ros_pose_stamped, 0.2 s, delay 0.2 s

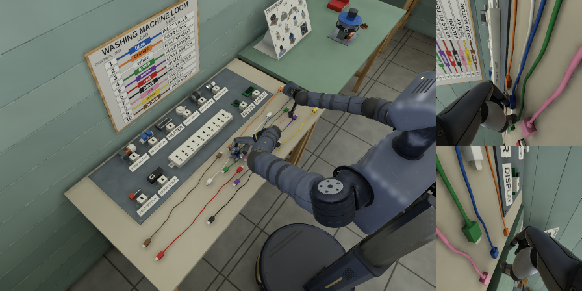R 691 -375 43, 20 -74 -64, 97 26 0, 16, tips 14 25 124, 15 69 126, 7 44 74, -10 41 66, -21 39 60. L 558 138 13, -19 74 -65, -97 -25 -1, 4, tips 15 -31 125, 16 -57 127, 7 -43 73, -10 -40 65, -22 -39 59. Base. Camera -16 679 1194, 46 -36 -81, -58 -81 3
right_pose: {position: {x: 0.6911, y: -0.3748, z: 0.0435}, orientation: {x: 0.552, y: 0.718, z: -0.259, w: 0.335}}
right_gripper: {position: 0.0157}
right_thumb: {thumb_x: 0.0145, thumb_y: 0.0254, thumb_z: 0.1240}
right_index: {index_x: 0.0152, index_y: 0.0687, index_z: 0.1257}
right_middle: {middle_x: 0.0065, middle_y: 0.0435, middle_z: 0.0745}
right_ring: {ring_x: -0.0096, ring_y: 0.0405, ring_z: 0.0661}
right_little: {little_x: -0.0213, little_y: 0.0391, little_z: 0.0596}
left_pose: {position: {x: 0.5579, y: 0.1380, z: 0.0133}, orientation: {x: -0.719, y: 0.554, z: 0.331, w: 0.259}}
left_gripper: {position: 0.0041}
left_thumb: {thumb_x: 0.0145, thumb_y: -0.0309, thumb_z: 0.1246}
left_index: {index_x: 0.0162, index_y: -0.0566, index_z: 0.1269}
left_middle: {middle_x: 0.0065, middle_y: -0.0434, middle_z: 0.0730}
left_ring: {ring_x: -0.0097, ring_y: -0.0400, ring_z: 0.0651}
left_little: {little_x: -0.0215, little_y: -0.0394, little_z: 0.0585}
base: {forward: 0.0000, left: 0.0000, turn_left: 0.000}

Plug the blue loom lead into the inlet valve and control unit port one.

right_pose: {position: {x: 0.6917, y: -0.3750, z: 0.0431}, orientation: {x: 0.552, y: 0.719, z: -0.259, w: 0.335}}
right_gripper: {position: 0.0151}
right_index: {index_x: 0.0147, index_y: 0.0684, index_z: 0.1248}
right_middle: {middle_x: 0.0064, middle_y: 0.0434, middle_z: 0.0750}
right_ring: {ring_x: -0.0096, ring_y: 0.0406, ring_z: 0.0667}
right_little: {little_x: -0.0210, little_y: 0.0394, little_z: 0.0601}
left_pose: {position: {x: 0.5576, y: 0.1372, z: 0.0106}, orientation: {x: -0.717, y: 0.556, z: 0.333, w: 0.258}}
left_gripper: {position: 0.0241}
left_thumb: {thumb_x: 0.0146, thumb_y: -0.0225, thumb_z: 0.1246}
left_index: {index_x: 0.0149, index_y: -0.0809, index_z: 0.1220}
left_middle: {middle_x: 0.0065, middle_y: -0.0434, middle_z: 0.0742}
left_ring: {ring_x: -0.0098, ring_y: -0.0400, ring_z: 0.0651}
left_little: {little_x: -0.0214, little_y: -0.0395, little_z: 0.0591}
